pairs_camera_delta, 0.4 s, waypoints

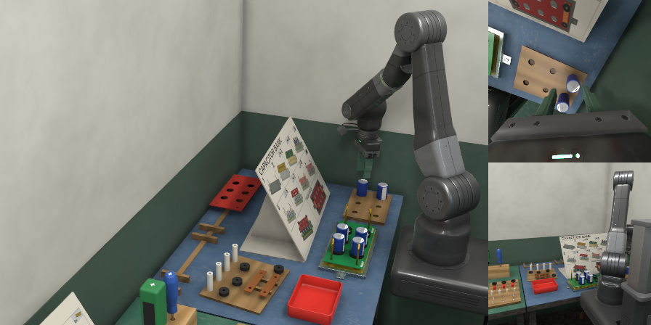R 391 27 1994, -2 91 42, -16 -42 89, 50. Base. Camera 1766, 2 -90 -43

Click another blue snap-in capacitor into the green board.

position x=+2 y=+6 z=+14 rotation rx=+0.7 ry=-0.8 rz=-0.7 | base forward=+0 left=+0 turn_left=+0.0
